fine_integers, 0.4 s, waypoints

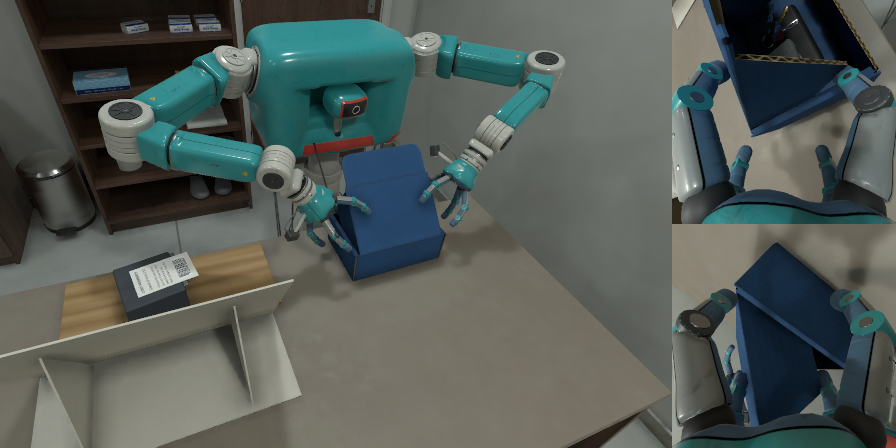R 441 -128 925, 17 64 -75, -97 24 -2, 111, tips 0 -62 123, 61 0 123, 0 63 123, -67 0 122. L 443 115 926, 14 -64 -75, -98 -20 -1, 111, tips 0 62 123, 66 0 122, 0 -62 123, -61 0 123. Base. Camera 1060 -435 1531, -69 32 -65, 38 92 6
44098,-12782,92541,-15472,19711,5633,11068,0,-6158,12339,6120,0,12346,0,6251,12296,-6727,0,12186,44334,11464,92562,20015,-16487,7631,11054,0,6227,12300,6636,0,12197,0,-6167,12300,-6122,0,12344,0,0,0

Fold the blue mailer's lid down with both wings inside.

44725,-14112,91381,-16812,23012,6870,10894,0,-6159,12339,6149,0,12340,0,6143,12372,-5543,0,12436,45075,12822,91320,21098,-16042,2652,11046,0,6192,12320,5764,0,12381,0,-6114,12330,-6154,0,12338,13,-1,3
